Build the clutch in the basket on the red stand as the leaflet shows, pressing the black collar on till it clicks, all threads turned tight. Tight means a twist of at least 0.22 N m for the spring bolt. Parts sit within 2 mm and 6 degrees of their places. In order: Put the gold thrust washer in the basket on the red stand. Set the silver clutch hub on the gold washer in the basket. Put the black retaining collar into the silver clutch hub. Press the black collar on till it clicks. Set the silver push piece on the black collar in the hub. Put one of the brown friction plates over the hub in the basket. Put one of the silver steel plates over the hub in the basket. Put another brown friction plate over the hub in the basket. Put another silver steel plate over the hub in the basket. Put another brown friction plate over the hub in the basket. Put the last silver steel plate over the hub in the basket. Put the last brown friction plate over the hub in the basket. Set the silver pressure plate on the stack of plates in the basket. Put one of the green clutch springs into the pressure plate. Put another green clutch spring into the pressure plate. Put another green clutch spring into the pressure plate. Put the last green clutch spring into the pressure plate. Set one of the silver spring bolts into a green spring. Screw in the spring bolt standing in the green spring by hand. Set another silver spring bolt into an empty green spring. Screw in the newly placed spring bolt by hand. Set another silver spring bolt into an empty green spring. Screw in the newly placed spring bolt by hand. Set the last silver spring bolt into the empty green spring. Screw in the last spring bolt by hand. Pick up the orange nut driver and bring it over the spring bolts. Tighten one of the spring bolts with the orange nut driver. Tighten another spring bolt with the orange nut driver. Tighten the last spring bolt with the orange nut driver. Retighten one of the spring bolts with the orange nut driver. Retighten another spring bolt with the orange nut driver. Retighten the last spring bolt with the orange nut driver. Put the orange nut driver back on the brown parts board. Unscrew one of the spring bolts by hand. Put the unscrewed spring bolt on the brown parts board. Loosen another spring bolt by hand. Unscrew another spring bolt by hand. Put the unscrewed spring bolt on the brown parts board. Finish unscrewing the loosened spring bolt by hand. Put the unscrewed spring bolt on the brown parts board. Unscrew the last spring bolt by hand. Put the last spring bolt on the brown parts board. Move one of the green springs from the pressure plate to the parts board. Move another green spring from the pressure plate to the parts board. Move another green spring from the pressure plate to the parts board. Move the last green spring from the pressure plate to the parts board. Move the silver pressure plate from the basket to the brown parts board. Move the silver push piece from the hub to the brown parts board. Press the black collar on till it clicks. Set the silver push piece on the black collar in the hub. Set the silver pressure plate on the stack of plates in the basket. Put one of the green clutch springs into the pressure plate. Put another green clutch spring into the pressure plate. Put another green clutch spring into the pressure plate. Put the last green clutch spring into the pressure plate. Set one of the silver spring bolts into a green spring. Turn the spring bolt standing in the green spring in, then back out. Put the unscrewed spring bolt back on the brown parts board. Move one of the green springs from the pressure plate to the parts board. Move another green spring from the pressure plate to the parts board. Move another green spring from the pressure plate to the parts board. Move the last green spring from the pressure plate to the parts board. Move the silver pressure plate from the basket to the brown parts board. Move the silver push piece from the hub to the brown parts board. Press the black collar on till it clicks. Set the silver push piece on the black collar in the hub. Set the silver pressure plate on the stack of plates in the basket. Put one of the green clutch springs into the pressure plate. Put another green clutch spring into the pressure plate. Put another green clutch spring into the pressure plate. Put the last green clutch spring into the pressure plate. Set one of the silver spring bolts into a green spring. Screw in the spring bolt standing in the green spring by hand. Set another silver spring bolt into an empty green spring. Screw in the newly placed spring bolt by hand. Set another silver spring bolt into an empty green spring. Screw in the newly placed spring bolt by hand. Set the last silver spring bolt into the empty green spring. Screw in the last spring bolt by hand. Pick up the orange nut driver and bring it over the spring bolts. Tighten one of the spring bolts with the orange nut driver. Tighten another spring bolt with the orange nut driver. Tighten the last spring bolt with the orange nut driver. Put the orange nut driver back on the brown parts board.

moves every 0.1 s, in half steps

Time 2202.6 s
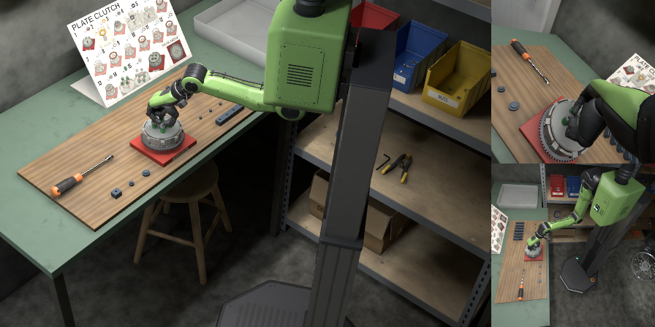C543 R451832652500600500407500537000t518534607i519555608m506543574r490540566e547790632

Ri501497497m500500497r500500497
Rt501506497i501495497
Rt501507497i501494497m500500497r500500497
Rm500500497r500500497
Rm500500497
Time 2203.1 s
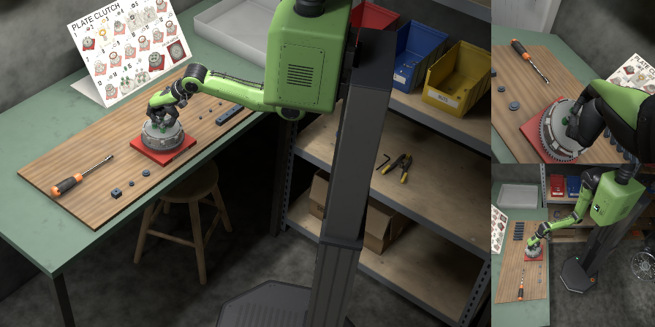C543 R451832652500600500407500537000t518534607i519555608m506543569r490540561e547790632

Rm500500497r500501497
R500500500500500500500m500500497
hold
Rm500500497r500501497
hold
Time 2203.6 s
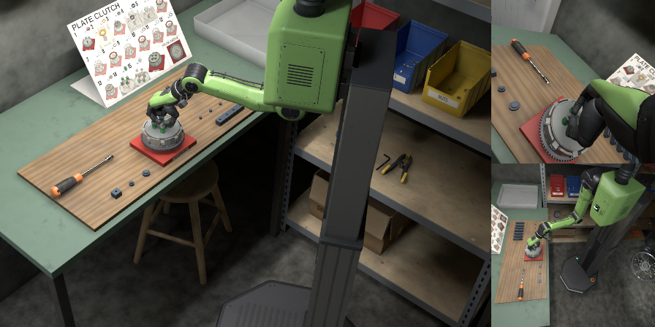C543 R451832652500600500407500537000t518534607i519555608m506543564r490542557e547790632

hold
Rm500501499r500501499
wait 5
Rt501504498i501498498m500500501r500500501
Rt500498500i500504500m500500502r500499502
Ri500505500m500500503r500499503
Rm500500503
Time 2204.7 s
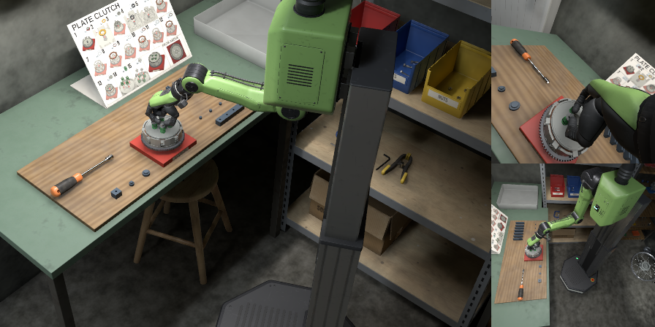C543 R451832652500600500407500537003t518533607i519559608m506544565r490542558e547790632

Rt501498500i499502500r500500502
Rm500500502
Rt501500500i500499500r500500501
Rt501503499i501496499m500500502r500500501
Rt500507498i501491498
Rt500509497i501489497r500500501
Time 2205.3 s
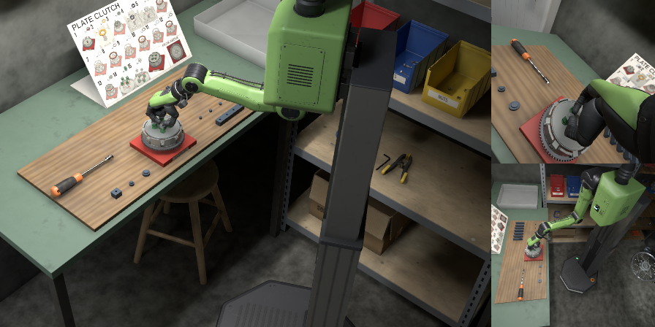C543 R451832652500600500407500537001t519534606i519556608m506544568r490542560e547790632

Rt498508497
Rt498508497m500500501
Ri502492496r500500501
Rt498509496
hold
Rt498510496i502491496
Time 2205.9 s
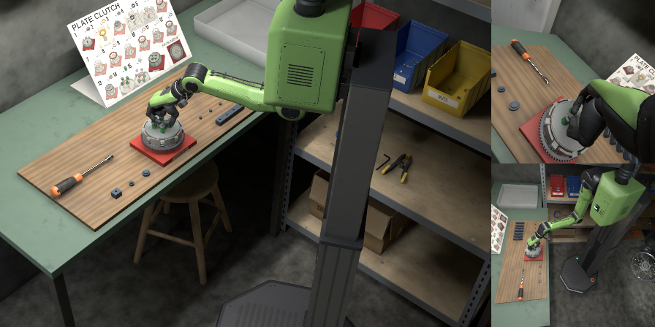C543 R451832652499600500407500537000t516535607i520555609m506544569r490542562e547790632

hold
Rt500510496
hold
Rt498500499i502499499
Rt497497500i504502500
